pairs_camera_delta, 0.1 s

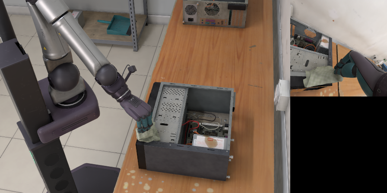R 4 103 1356, 18 76 62, 80 25 -54, 0, tips 15 39 126, 21 51 126, 3 49 127, -13 47 122, -28 49 109. Camera 1252, -7 -72 -69

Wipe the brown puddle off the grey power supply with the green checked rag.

position x=+3 y=-9 z=-8 grip=+1 thumb thumb_x=+1 thumb_y=+17 thumb_z=-5 index index_x=-1 index_y=-9 index_z=-3 middle middle_x=+1 middle_y=-5 middle_z=-2 ring ring_x=+0 ring_y=+0 ring_z=+0 little little_x=+0 little_y=+0 little_z=+0
